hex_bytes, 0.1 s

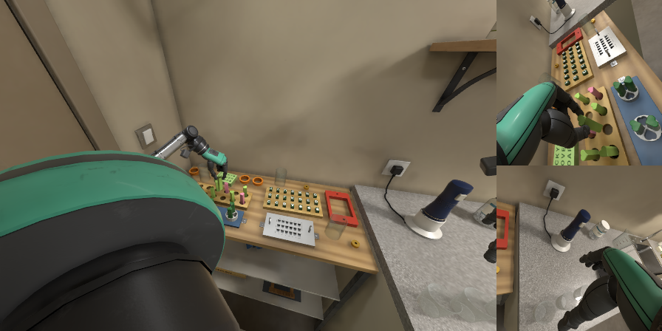R 492 311 192, 0 100 0, 78 0 63, 96, tips 15 -12 123, 21 106 124, 4 106 125, -13 107 122, -28 104 102. L -130 458 574, 0 100 1, -100 0 5, 7, tips 15 -31 125, 15 -62 126, 6 -44 67, -10 -41 59, -21 -40 54. Base. Head 51 34. Camera 611, 0 57 82, 100 1 0

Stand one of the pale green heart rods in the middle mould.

8008008008008008000008008008008008008008008008008008008008008008008718717E17FE809668FFF800800800800800800800800800800800800800800800800800800800800
